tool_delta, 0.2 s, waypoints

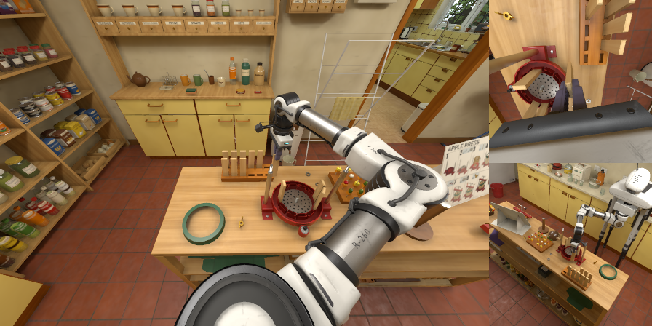R 135 453 511, 0 100 0, -19 0 98, 9. Base. Head 0 44. Camera 666, 0 69 72, 100 0 0

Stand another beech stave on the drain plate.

R439404482500500479491 B500500500
